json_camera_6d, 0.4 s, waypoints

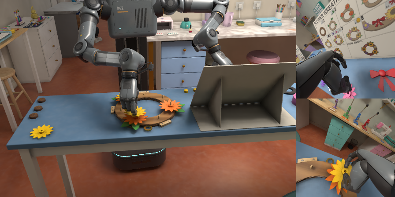R -57 54 1004, 12 85 51, -18 53 -83, 6, tips 16 31 108, 25 61 109, 6 45 64, -14 42 56. L 354 -93 1194, 2 87 49, -70 -34 63, 12, tips 17 -26 107, 26 -66 109, 6 -43 75, -13 -41 67. Base. Camera 603, -2 -87 -49
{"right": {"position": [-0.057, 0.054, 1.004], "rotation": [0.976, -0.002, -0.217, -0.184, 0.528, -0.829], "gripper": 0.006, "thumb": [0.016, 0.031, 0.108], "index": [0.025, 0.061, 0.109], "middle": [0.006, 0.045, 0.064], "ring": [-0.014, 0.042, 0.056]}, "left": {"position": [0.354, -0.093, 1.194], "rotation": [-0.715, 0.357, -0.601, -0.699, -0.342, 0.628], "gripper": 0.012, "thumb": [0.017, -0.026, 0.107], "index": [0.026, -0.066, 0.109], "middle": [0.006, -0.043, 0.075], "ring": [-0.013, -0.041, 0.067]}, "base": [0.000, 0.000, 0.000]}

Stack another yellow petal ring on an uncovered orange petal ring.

{"right": {"position": [-0.057, 0.057, 1.006], "rotation": [0.968, 0.003, -0.251, -0.213, 0.539, -0.815], "gripper": 0.000, "thumb": [0.019, 0.039, 0.104], "index": [0.024, 0.053, 0.105], "middle": [0.006, 0.045, 0.064], "ring": [-0.013, 0.042, 0.056]}, "left": {"position": [0.354, -0.094, 1.194], "rotation": [-0.725, 0.350, -0.593, -0.688, -0.344, 0.639], "gripper": 0.012, "thumb": [0.017, -0.027, 0.108], "index": [0.026, -0.066, 0.109], "middle": [0.006, -0.044, 0.074], "ring": [-0.013, -0.041, 0.067]}, "base": [0.000, 0.000, 0.000]}
